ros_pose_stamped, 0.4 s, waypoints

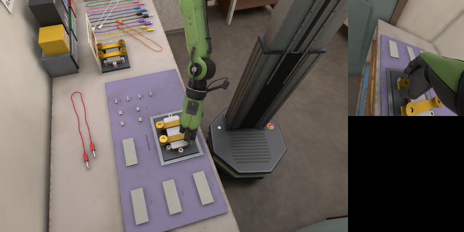R 278 -459 70, 3 -2 -100, 95 -32 4, 25, tips 15 27 125, 23 67 126, 6 67 125, -10 40 66. Base. Camera 602 -534 728, -51 2 -86, 3 100 1
pose: {position: {x: 0.2783, y: -0.4587, z: 0.0700}, orientation: {x: 0.813, y: 0.581, z: 0.008, w: 0.019}}
gripper: {position: 0.0249}
thumb: {thumb_x: 0.0151, thumb_y: 0.0272, thumb_z: 0.1247}
index: {index_x: 0.0235, index_y: 0.0667, index_z: 0.1256}
middle: {middle_x: 0.0062, middle_y: 0.0674, middle_z: 0.1253}
ring: {ring_x: -0.0102, ring_y: 0.0402, ring_z: 0.0656}
base: {forward: 0.0000, left: 0.0000, turn_left: 0.000}

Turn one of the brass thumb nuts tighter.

pose: {position: {x: 0.2781, y: -0.4589, z: 0.0701}, orientation: {x: 0.813, y: 0.581, z: 0.007, w: 0.018}}
gripper: {position: 0.0031}
thumb: {thumb_x: 0.0201, thumb_y: 0.0679, thumb_z: 0.1064}
index: {index_x: 0.0208, index_y: 0.0443, index_z: 0.1180}
middle: {middle_x: 0.0053, middle_y: 0.0477, middle_z: 0.1167}
ring: {ring_x: -0.0102, ring_y: 0.0402, ring_z: 0.0626}
base: {forward: 0.0001, left: 0.0000, turn_left: -0.001}
